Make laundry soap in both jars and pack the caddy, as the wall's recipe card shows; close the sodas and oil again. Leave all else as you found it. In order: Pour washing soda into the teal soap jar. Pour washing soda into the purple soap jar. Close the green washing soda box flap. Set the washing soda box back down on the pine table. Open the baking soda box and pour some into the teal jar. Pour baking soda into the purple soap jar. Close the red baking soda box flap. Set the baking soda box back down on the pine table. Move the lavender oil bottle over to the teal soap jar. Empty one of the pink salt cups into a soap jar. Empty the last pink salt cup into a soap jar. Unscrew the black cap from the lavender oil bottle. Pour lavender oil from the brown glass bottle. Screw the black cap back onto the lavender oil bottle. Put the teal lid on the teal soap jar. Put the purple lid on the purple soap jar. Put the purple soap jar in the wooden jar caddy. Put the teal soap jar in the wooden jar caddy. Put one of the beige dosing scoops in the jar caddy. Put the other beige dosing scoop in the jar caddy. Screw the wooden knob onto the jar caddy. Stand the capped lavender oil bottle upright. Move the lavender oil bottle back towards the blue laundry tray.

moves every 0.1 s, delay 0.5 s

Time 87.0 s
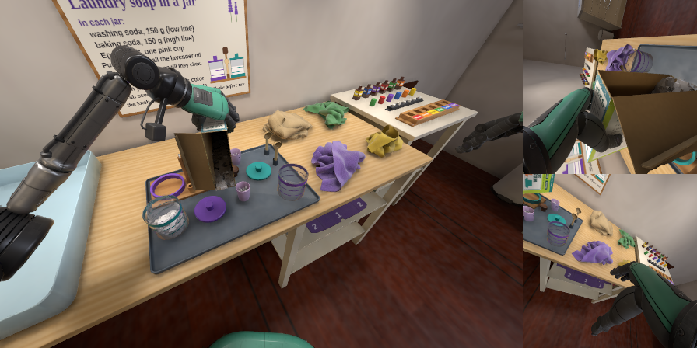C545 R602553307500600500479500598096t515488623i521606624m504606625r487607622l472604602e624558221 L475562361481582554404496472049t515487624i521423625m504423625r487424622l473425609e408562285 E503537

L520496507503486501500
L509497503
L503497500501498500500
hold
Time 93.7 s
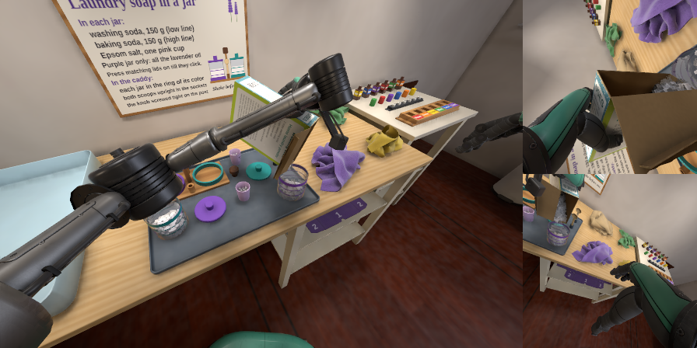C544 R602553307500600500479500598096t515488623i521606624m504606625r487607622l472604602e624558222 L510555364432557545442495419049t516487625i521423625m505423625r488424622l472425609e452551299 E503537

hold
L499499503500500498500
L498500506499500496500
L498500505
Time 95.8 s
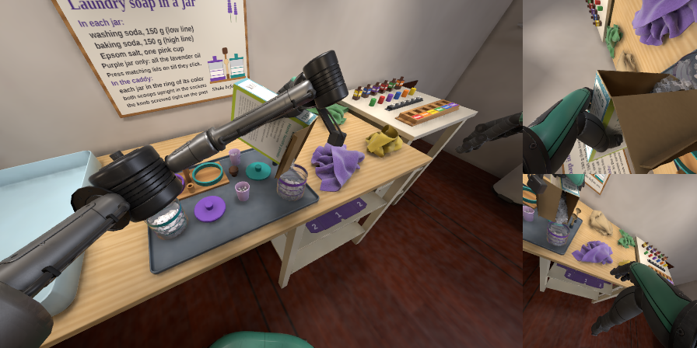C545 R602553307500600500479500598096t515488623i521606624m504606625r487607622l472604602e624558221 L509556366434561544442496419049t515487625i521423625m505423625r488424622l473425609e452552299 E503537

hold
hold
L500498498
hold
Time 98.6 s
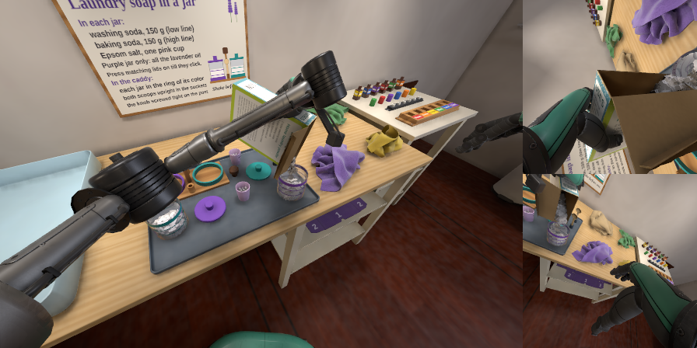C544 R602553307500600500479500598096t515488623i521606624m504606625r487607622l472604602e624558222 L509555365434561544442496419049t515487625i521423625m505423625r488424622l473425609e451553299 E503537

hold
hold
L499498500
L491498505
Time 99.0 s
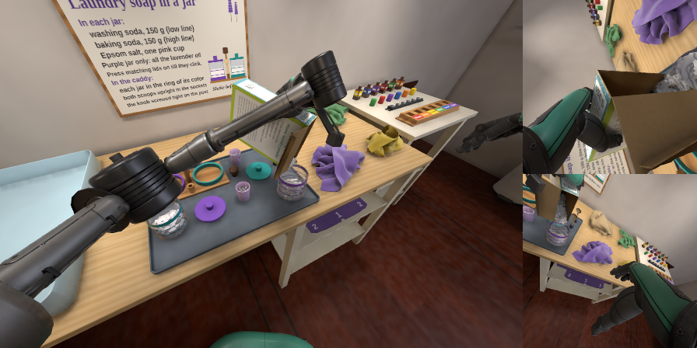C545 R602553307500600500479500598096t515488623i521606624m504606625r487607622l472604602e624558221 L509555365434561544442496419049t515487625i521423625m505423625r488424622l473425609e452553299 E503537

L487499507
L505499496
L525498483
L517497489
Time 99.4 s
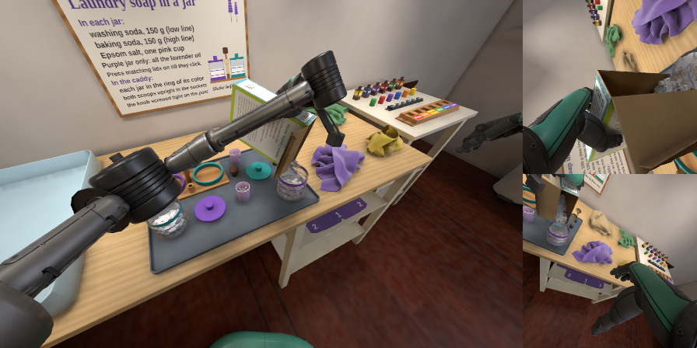C545 R602553307500600500479500598096t515488623i521606624m504606625r487607622l472604602e624558221 L509555365434561544442496419049t515487625i521423625m505423625r488424622l473425609e452553299 E503537

L496498502
L488499507
hold
hold
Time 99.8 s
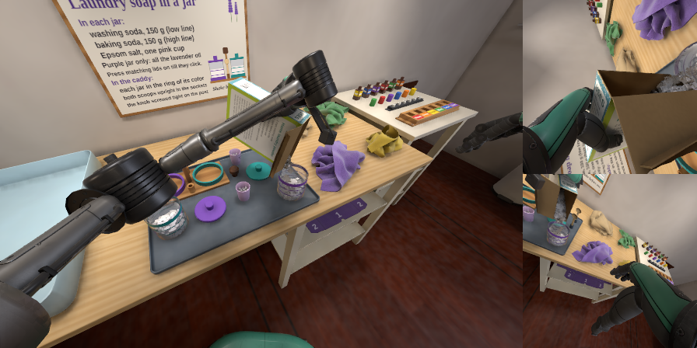C545 R602552307500600500479500598096t515488623i521606624m504606625r487607622l472604602e624558221 L509556365434561544442496419049t515487625i521423625m505423625r488424622l473425609e454553298 E503537

L501498498
hold
hold
hold
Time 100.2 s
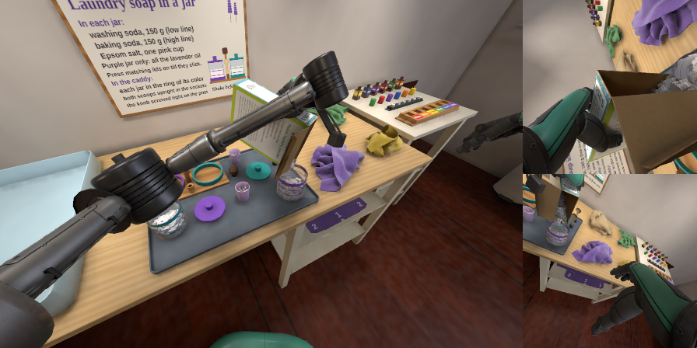C545 R602553307500600500479500598096t515488623i521606624m504606625r487607622l472604602e624558221 L509556365434561544442496419049t515487625i521423625m505423625r488424622l473425609e452553298 E503537

hold
hold
hold
hold
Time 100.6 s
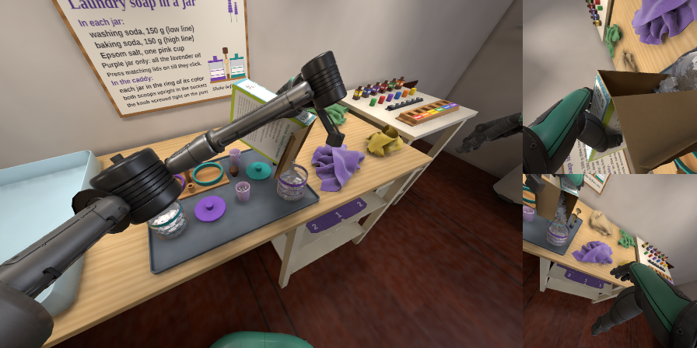C544 R602553307500600500479500598096t515488623i521606624m504606625r487607622l472604602e624558222 L509556365434561544442496419049t515487625i521423625m505423625r488424622l473425609e451553299 E503537

hold
hold
hold
hold
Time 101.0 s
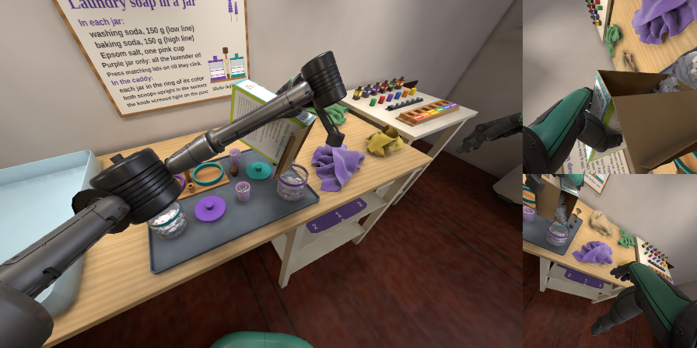C545 R602553307500600500479500598096t515488623i521606624m504606625r487607622l472604602e624558221 L509556365434561544442496419049t515487625i521423625m505423625r488424622l473425609e452553299 E503537

L500498500500500500500
L496498503498500497500
L491499506496500493500t498469493i500517497m499508498r500504499
L484500511492500487500
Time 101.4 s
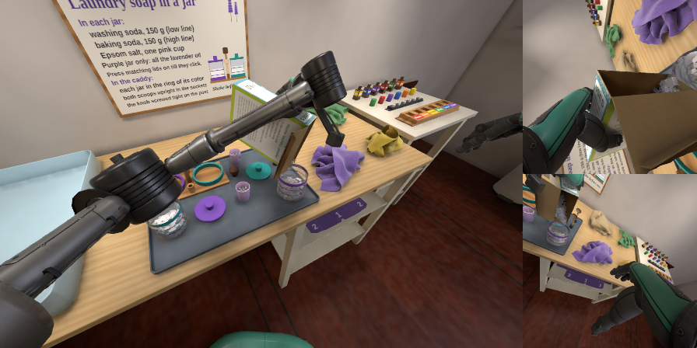C545 R602553307500600500479500598096t515488623i521606624m504606625r487607622l472604602e624558221 L509556365434561544442496419049t515487625i521423625m505423625r488424622l473425609e452553299 E503537

L478500515488500482500
L476501516486499479500
L477501515486499478500e481500499
L478501514487499478500e479496500
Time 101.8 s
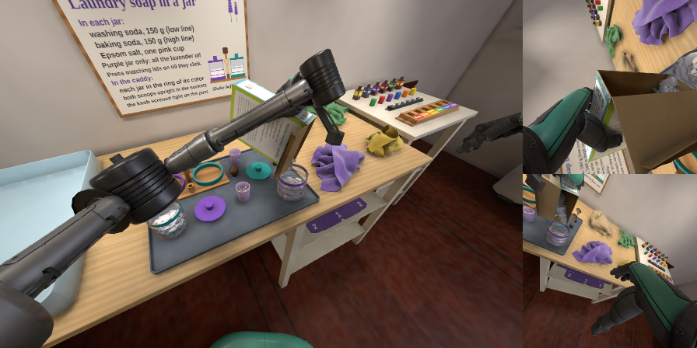C544 R602553307500600500479500598096t515488623i521606624m504606625r487607622l472604602e624558222 L508556366436564543442496419049t515487625i521423625m505423625r488424622l473425609e450554299 E503537

L479497512487499477500e482496500
L485488507488497476500e484493501
L493478501489494475500e488493501
L501472493491490474500e494499499
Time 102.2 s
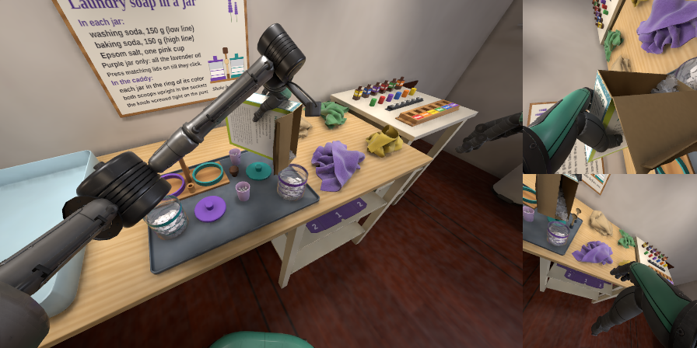C545 R602553307500600500479500598096t515488623i521606624m504606625r487607622l472604602e624558221 L500558372457586528441497419049t515487625i521423625m504423625r487424621l473425609e443555298 E503537

L507473488491488473500
L509482485492487473500t501468493r500503500
L509494485491487473500
L508499485491487472500
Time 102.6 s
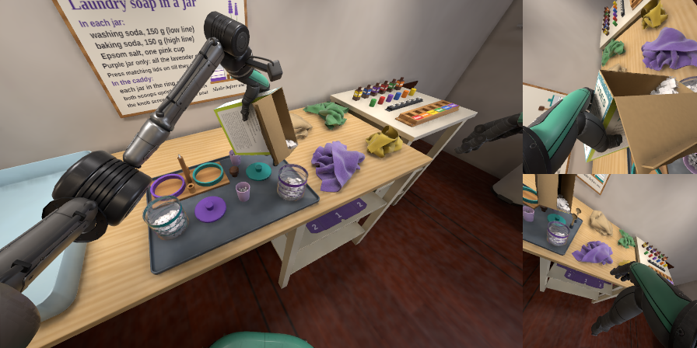C544 R602553308500600500479500598096t515488623i521606624m504606625r487607622l472604602e624558221 L494556376490599510443502418049t514487624i521423625m504423625r487424621l473425609e436553298 E503537

L509501485491487472500
L509503485492486472500e495535480
L509506484492486473500t503468493l499501500e492535477
L509514484491488473500e497539471
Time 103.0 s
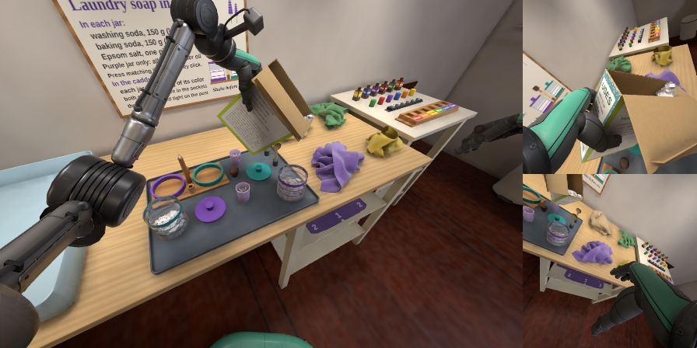C544 R602553308500600500479500598096t515488623i521606624m504606625r487607622l472604602e624558222 L498548371529596499461510408049t513487624i521423625m504423625r487424621l473424609e435560296 E503537

L509521485492489474500e498539467
L507519488494491480500t505468493l499502500e493528472
L505514492496494488500e495517480
L503507496498498494500e499508490
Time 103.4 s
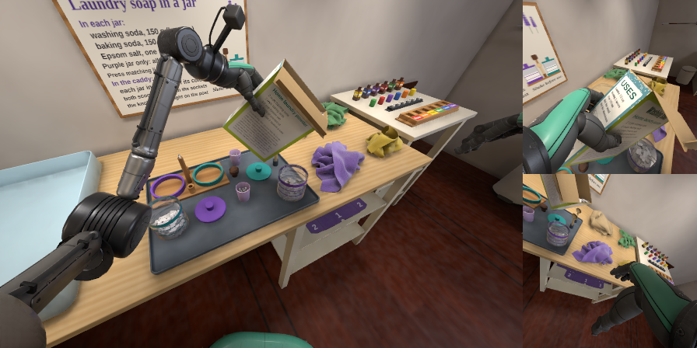C544 R602553308500600500479500598096t515488623i521606624m504606625r487607622l472604602e624558221 L503549365566575498485510402049t512487624i521423625m503423625r487424621l473424609e433576287 E503537

L501502498499500497500
Lt506468493
hold
hold
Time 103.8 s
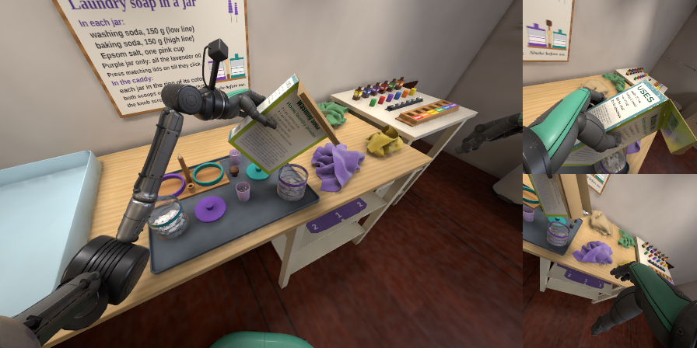C544 R602553308500600500479500598096t515488623i521606624m504606625r487607622l472604602e624558221 L507555359586550503502502400049t513487624i521423625m503423625r487424621l472425609e432588276 E503537

hold
hold
hold
hold
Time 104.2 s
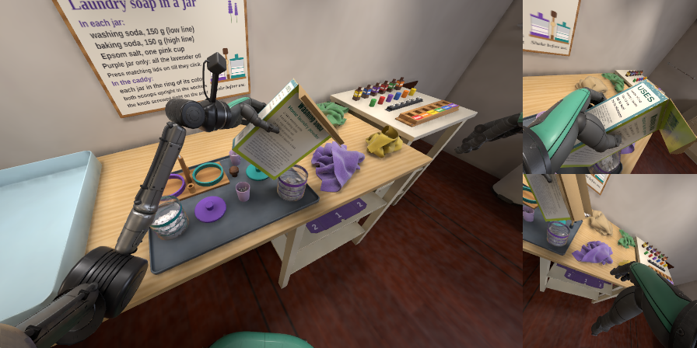C544 R602553308500600500479500598096t515488623i521606624m504606625r487607622l472604602e624558221 L508557359588547503503500400049t514487624i521423625m503423625r487424621l472425609e432589275 E503537

hold
hold
hold
hold
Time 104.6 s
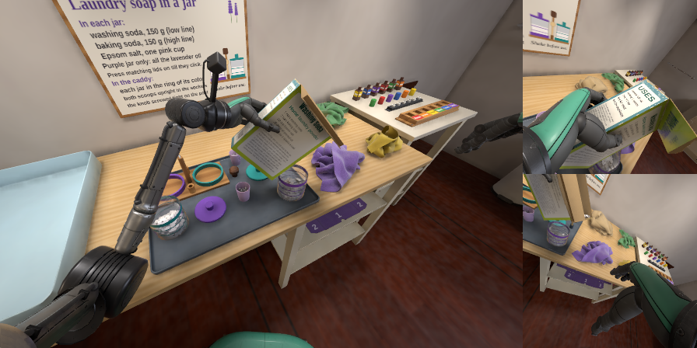C544 R602553308500600500479500598096t515488623i521606624m504606625r487607622l472604602e624558222 L508557359588547503503500400049t514487625i521423625m503424625r487424621l472425609e432589275 E503537

L499493500500500497500
L499488500500500495500
L499483499500500490500
L499481499500499485500
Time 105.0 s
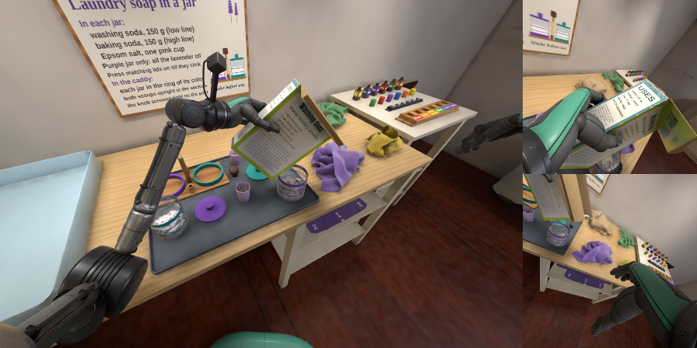C544 R602553308500600500479500598096t515488623i521606624m504606625r487607622l472604602e624558222 L508557359588547503503500400049t514487625i521423625m503424625r487424621l472425609e432589275 E503537

L498484499501499479500e498509488
L497490498501500476500t505468492r500503499l501502500e496512483
L496495498501500475500e500514480
L497496499501500476500e499512482
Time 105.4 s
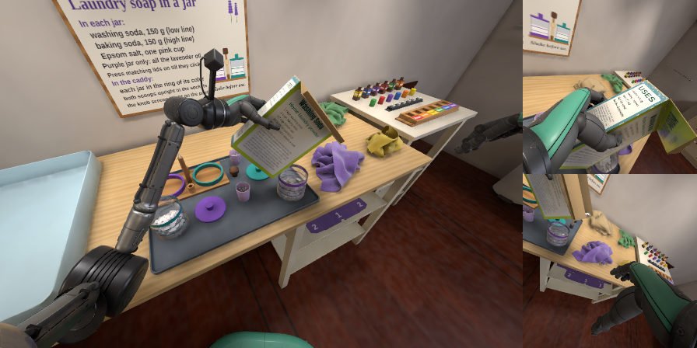C544 R602553308500600500479500598096t515488623i521606624m504606625r487607622l472604602e624558221 L508554359590543503503500400049t514487625i521423625m503424625r487424621l472425609e433589275 E503537

L499497499500500481500e500508487
L499498499500499487500
Lt503468493i499518496r500502500l499500500
hold
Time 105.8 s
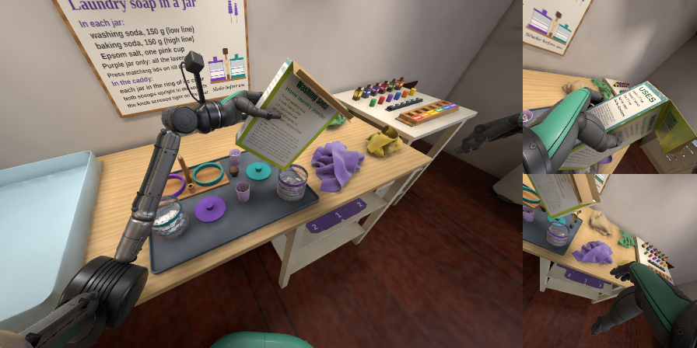C544 R602553308500600500479500598096t515488623i521606624m504606625r487607622l472604602e624558222 L507547359599514503503500400049t515487625i521423625m503424625r487425621l473426609e432594268 E503537

L500499500500500499500
hold
hold
L500498499
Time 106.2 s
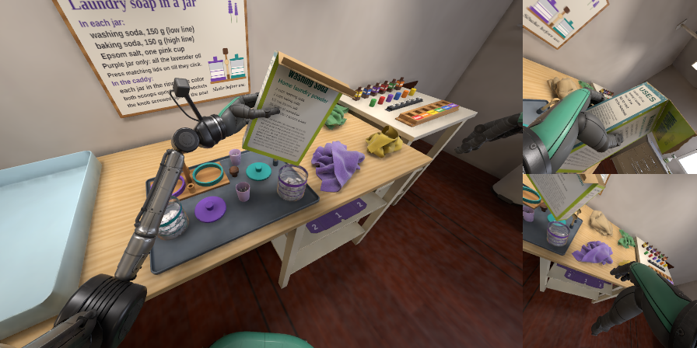C544 R602553308500600500479500598096t515488623i521606624m504606625r487607622l472604602e624558221 L506546358599490504504500400049t516487624i521423625m503424625r487425621l473427609e433597264 E503537

hold
hold
hold
R496499504500502505500
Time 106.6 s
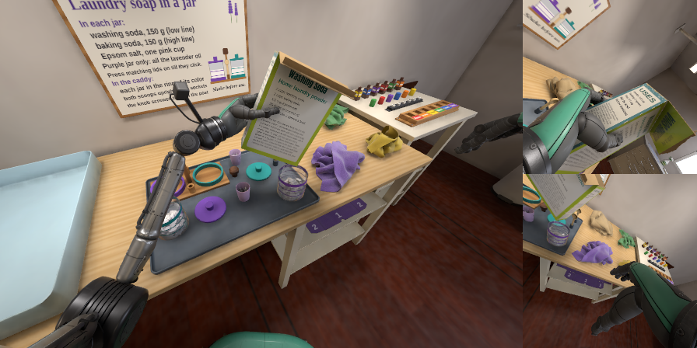C544 R602553308500600500479500598096t515488623i521606624m504606625r487607622l472604602e624558221 L506546359599490504504500400049t516487625i520423625m503424625r487425621l472427609e433597264 E503537

R491498510499504512500 Lt502468492i501518496m501507499l501500500
R485497519499507521500
R479497527499510528500
R475497531499512533500
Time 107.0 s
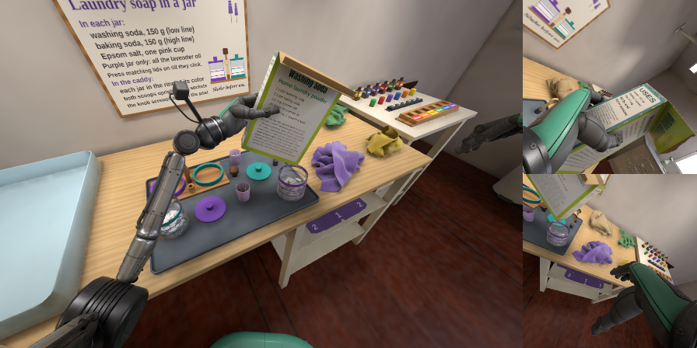C544 R602553308500600500479500598096t515488623i521606624m504606625r487607622l472604602e624558222 L506546358599490504504500400049t516487625i520423625m503424625r487425621l472427609e433597264 E503537

R472497532498513536500
R471498532498513537500
R471499532499513536500e494516507
R471500532499513536500
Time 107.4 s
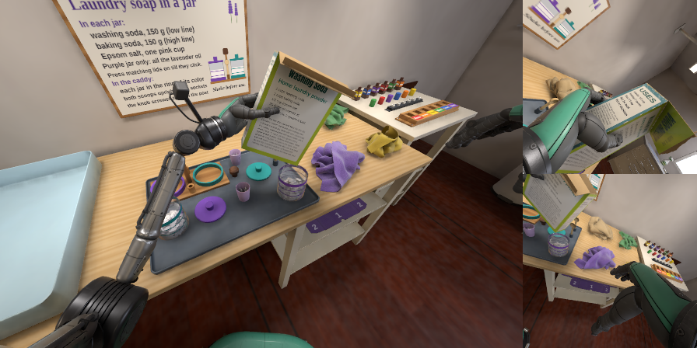C544 R596552314477597500488497599096t515488623i521606624m504606625r487607622l472604602e625556224 L506546358599490504504500400049t515487624i520423625m504424625r487425621l473426609e433597264 E503537

R470500532499513537500
R469500532498513537500
R468500531498513537500 Lt502468493l499500500
R468500529499513535500
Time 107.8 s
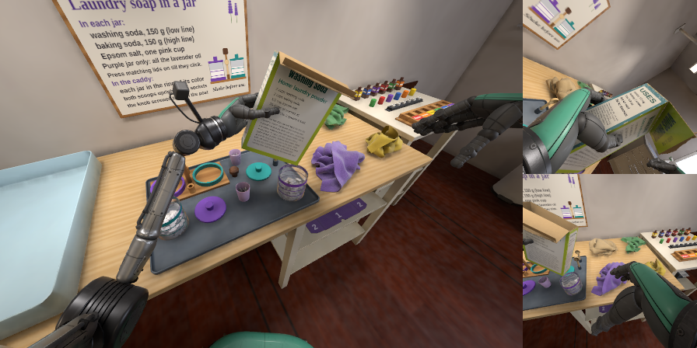C544 R583551328432573506507499600096t515488623i521606624m504606625r487607622l472604602e623559228 L506546358599490504504500400049t515487624i520423625m504424625r487425621l473426609e433597264 E503537

R470500527499512532500
R477500520499509525500
R484500513499506516500
R492499506500504508500
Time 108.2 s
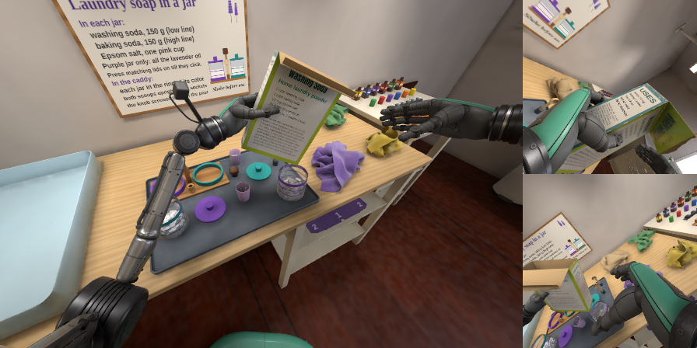C544 R569549343406529520524511597096t515488623i521606624m504606625r487607622l472604602e617571233 L506546358599490504504500400049t515487624i520423625m504424625r487425621l473426609e433597264 E503537

hold
R500500499
hold
R499499499
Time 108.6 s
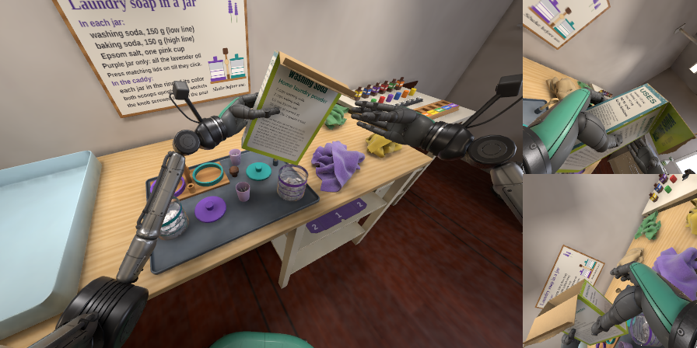C544 R558548353406489533530524592096t515488623i521606624m504606625r487607622l472604602e609581237 L506546358599490504504500400049t515487625i520423625m504424625r487425621l472426609e433596264 E503537

R493497499
R486494500
R478491500
R473488500500499500500
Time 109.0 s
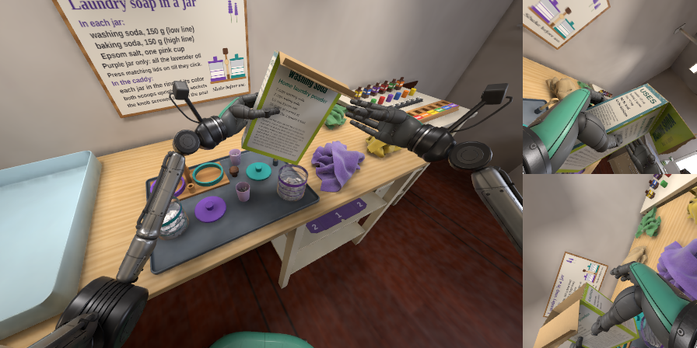C544 R557548355408485536532525592096t515488623i521606624m504606625r487607622l472604602e608582238 L506546358599490504504500400049t515487625i520423625m504424625r487425621l472426609e433597264 E503537

R477486500
R485484501
R495481502
R504480502
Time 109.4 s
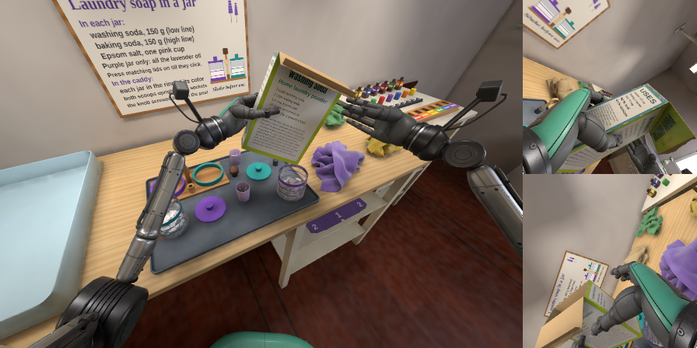C544 R551545355408485536532525592096t515488623i521606624m504606625r487607622l472604602e607582240 L506546358599490504504500400049t515487625i520423625m504424625r487425621l472426609e433597264 E503537

R508480504
R508480507
R507482512
R505484515
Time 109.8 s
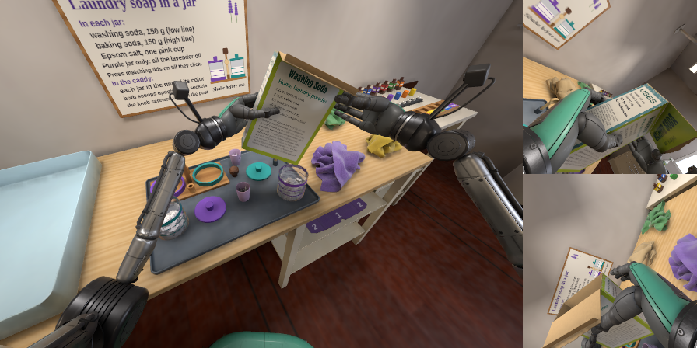C544 R544539356408485535531525592096t515488623i521606624m504606625r487607622l472604602e606581245 L506546358599490504504500400049t515487625i520423625m504424625r487425621l472426609e433597264 E503537

R504487517
R503490519
R501494520
R499497520
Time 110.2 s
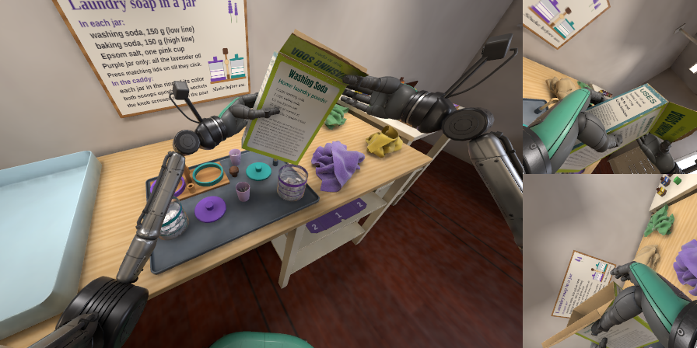C544 R548531359407485535531525592096t515488623i521606624m504606625r487607622l472604602e606578251 L506545358599490504504500400049t515487625i520423625m504424625r487425621l472426609e433597264 E503537

R498502519
R497505517
R496507515
R496508513
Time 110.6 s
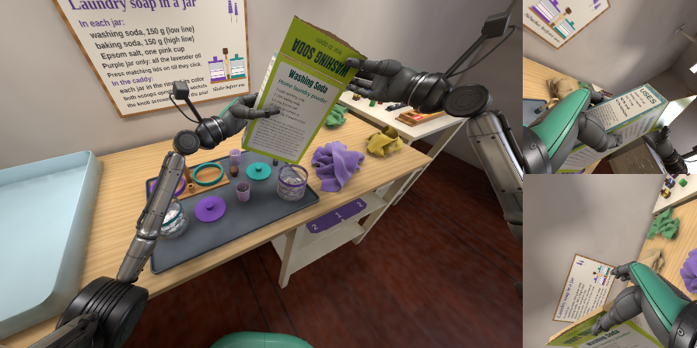C544 R549526367407485535531525592096t515488623i521606624m504606625r487607622l472604602e603575259 L506546358599490504504500400049t515487625i520423625m504424625r487425621l472426609e433597264 E503537

R496509510
R495510507
R495509505
R496509503
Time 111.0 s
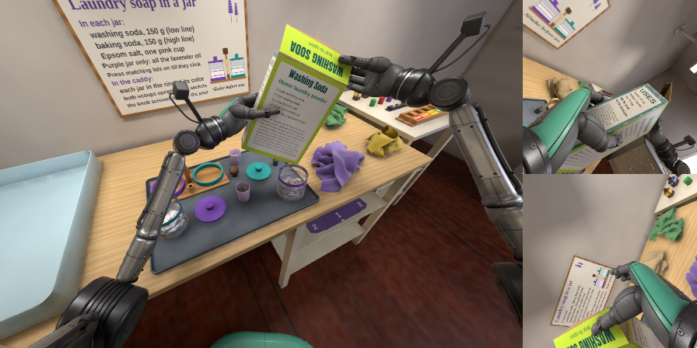C544 R548528375407485535530525592096t515488623i521606624m504606625r487607622l472604602e599574264 L506546358599490504504500400049t515487625i520423625m504424625r487425621l472426609e433597264 E503537

R496508500
R497507499
R500499500
R504492501
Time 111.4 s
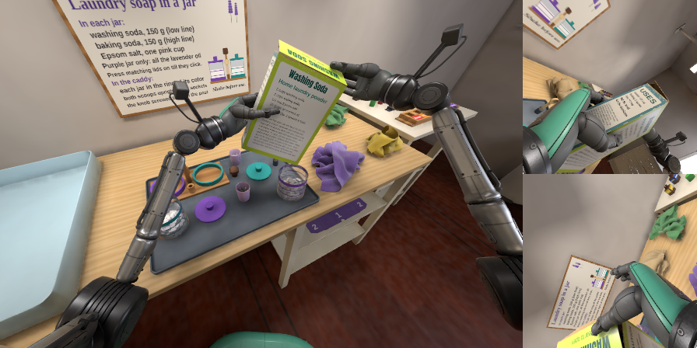C544 R546533379408485535531525592096t515488623i521606624m504606625r487607622l472604602e596575266 L506546358599490504504500400049t515487625i520423625m504424625r487425621l472426609e433597264 E503537

R512488502
R520490502
R530497502
R536505501
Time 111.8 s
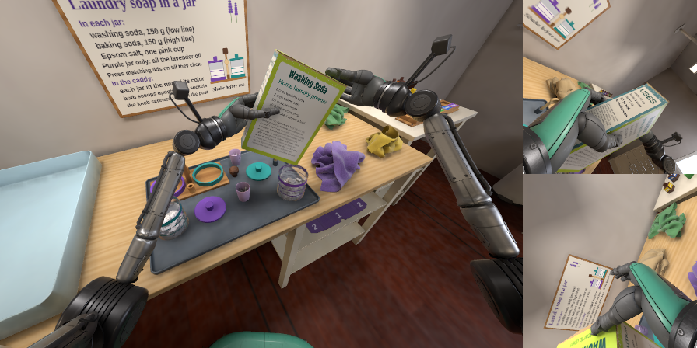C544 R545535380408485535531525592096t516488623i521606624m504606625r487607622l472604602e596576266 L506546358599490504504500400049t514487625i520423625m504424625r487425621l472426609e433597264 E503537

R533508501
R524506501
R512502500
hold
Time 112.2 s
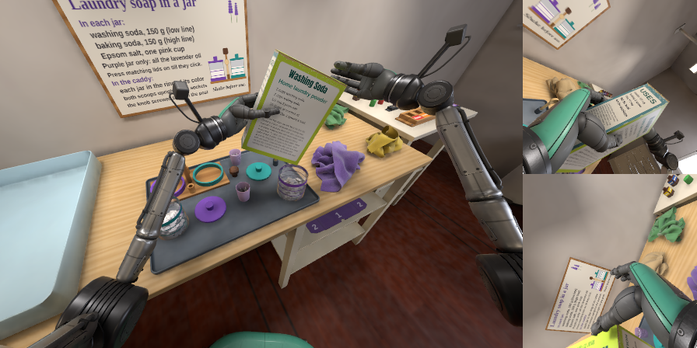C544 R553532381408485535531525592096t515488623i521606624m504606625r487607622l472604602e598574266 L506546358599490504504500400049t514487625i520423625m504424625r487425621l472426609e433597264 E503537

hold
Lm500506499l501500500
hold
hold
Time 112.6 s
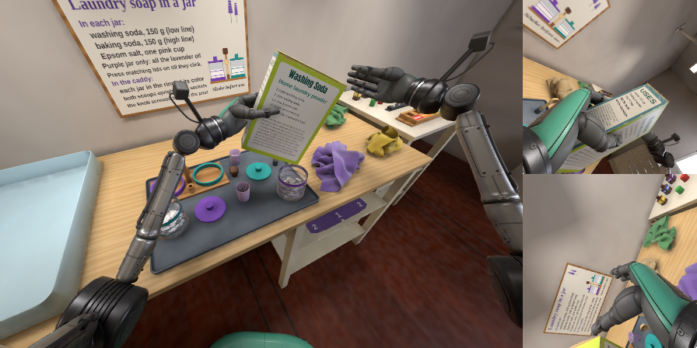C544 R564535381408485535531525592096t515488623i521606624m504606625r487607622l472604602e599574265 L506546358599490504504500400049t514487625i520423625m504424625r487425621l472426609e433597264 E503537

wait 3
R504500493501498495500 L500492499
R508501485501496490500 L500484499
R515502474501494482500 L500473499e497491513
R520504465502492475500 L501466499t504468492r500501500l499501500e495488517
R523504459502490471500 L500470499e498489515
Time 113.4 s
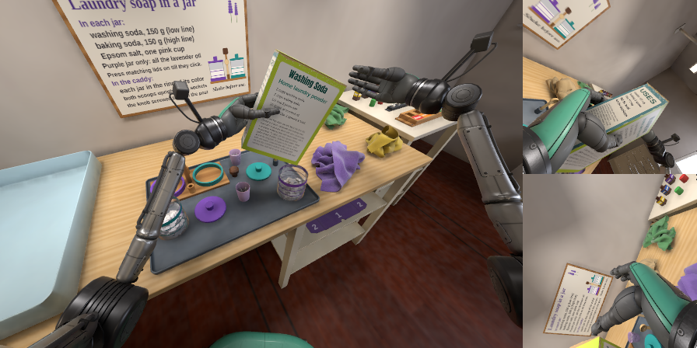C544 R564534381408485535531525592096t515488623i521606624m504606625r487607622l472604602e599574265 L506546358599490504504500400049t514487625i520423625m504424625r487425621l473426609e433597264 E503537

R523505457502488470500 L500480499e502494510
R523504456502488469500e526476476 L499489500e502497505
R523505456502488468500 Le501499502
R522506455502488468500
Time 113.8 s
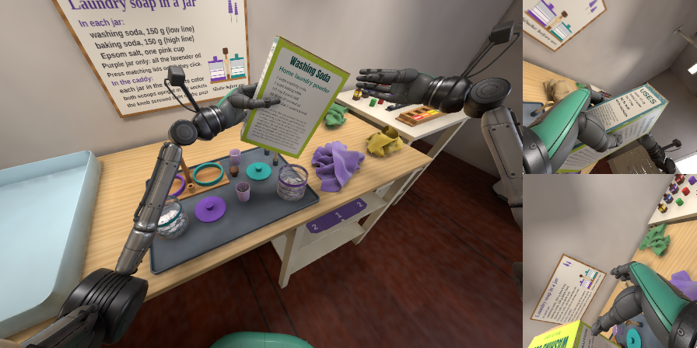C544 R570537371404509527529516594096t515488623i521606624m504606625r487607622l472604602e607570259 L506536358599490504504500400049t514487625i520423625m504424625r487425621l473426609e432593269 E503537

R521506455502489468500
R522506455502489468500 L500499499
R522507455501489468500
R520508455501488468500
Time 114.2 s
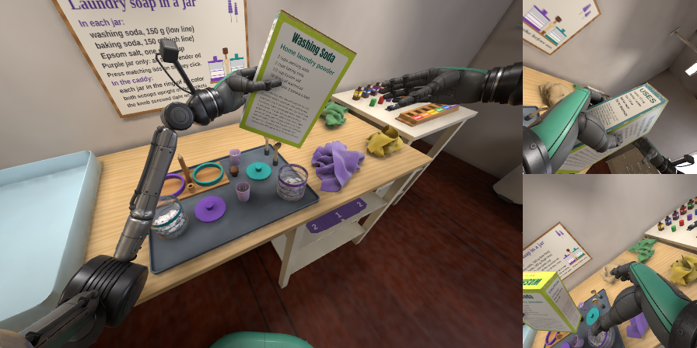C544 R580541352415551513517503599096t515488623i521606624m504606625r487607622l472604602e618561248 L506530358599490504504500400049t515487624i520423625m504424625r487425621l472427609e432591272 E503537

R519508455501488469500
R518508457501489470500
R518508460501490472500
R514506470501492479500
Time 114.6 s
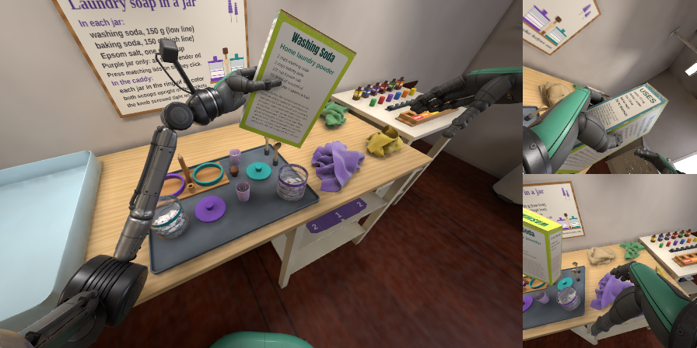C544 R590545332446584503501497600096t515488623i521606624m504606625r487607622l472604602e625550235 L506531358599490504504500400049t515487624i520423625m504424625r487425621l472427609e432591272 E503537

R509504480500495486500
R504502490 Lt502468493m501506500
R501500496499499498500
hold
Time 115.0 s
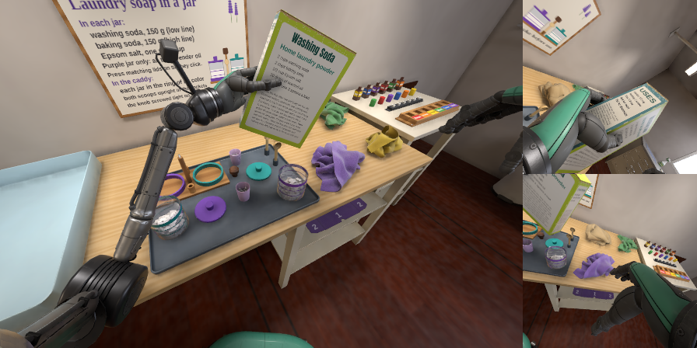C544 R600550314487599500484498599096t515488623i521606624m504606625r487607622l472604602e625555226 L506531358599490504504500400049t515487624i520423625m504424625r487425621l472427609e432591272 E503537

hold
R500500500
B503509500
B507524500
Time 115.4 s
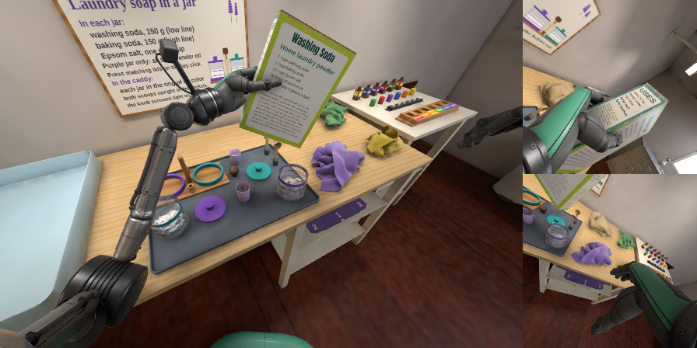C544 R603551309500600500479500598096t515488623i521606624m504606625r487607622l472604602e624558225 L506531358599490504504500400049t515487624i520423625m504423625r487425621l472426609e432591272 E503537

B511538499
B513543499
B512539500
B508526500
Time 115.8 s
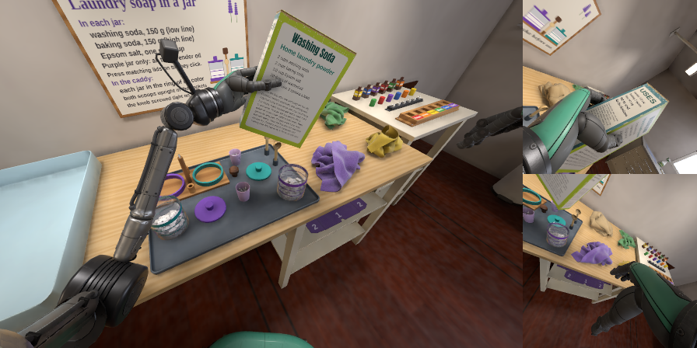C544 R602551309500600500479500598096t515488623i521606624m504606625r487607622l472604602e623558226 L506530359599490504504500400049t515487624i520423625m504423626r487425621l472426609e431591272 E503537

hold
hold
hold
hold
